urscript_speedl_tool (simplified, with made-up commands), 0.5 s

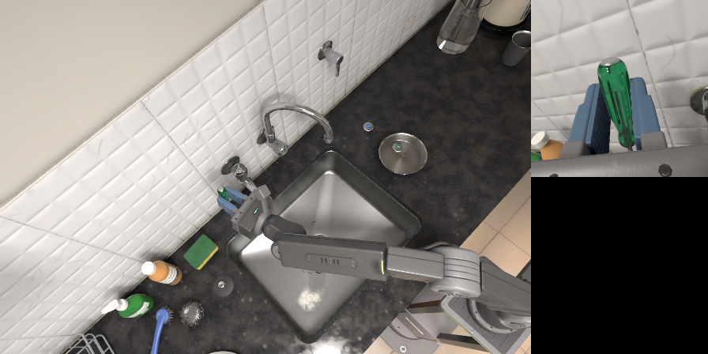R -199 745 266, -84 -4 54, 53 18 83, 21. Camera 1914, -13 91 39, 99 14 0

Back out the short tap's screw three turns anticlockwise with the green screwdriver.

speedl(in_tool([0.181, 0.095, 0.054, -0.85, 0.38, -0.31]), a=5)
rq_move(255)
